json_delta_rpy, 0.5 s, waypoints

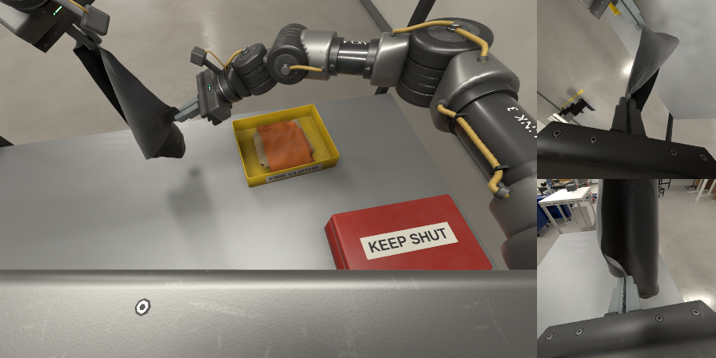R 520 203 249, -10 86 -50, 97 19 14, 2. L 518 299 431, 54 15 -83, -69 65 -33, 3. Base. Head 0 61. Camera 116 0 673, 48 0 -87, 0 -100 0

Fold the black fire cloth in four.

{"right": {"position": {"x": 8.0, "y": -28.2, "z": 31.5}, "rotation": {"roll": -10.4, "pitch": -8.6, "yaw": -0.2}, "grip": 0.00}, "left": {"position": {"x": -12.0, "y": 14.6, "z": -4.0}, "rotation": {"roll": -7.8, "pitch": -0.1, "yaw": 15.5}, "grip": 0.00}}
